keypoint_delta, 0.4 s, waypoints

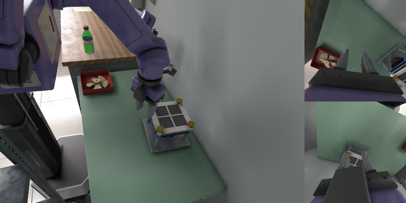R 30 431 376, 0 100 0, -76 0 65, 40. L 8 502 774, 0 100 0, 67 0 -75, 40. Base. Camera 696, 9 71 69, 99 -13 0

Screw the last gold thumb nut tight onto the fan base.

done
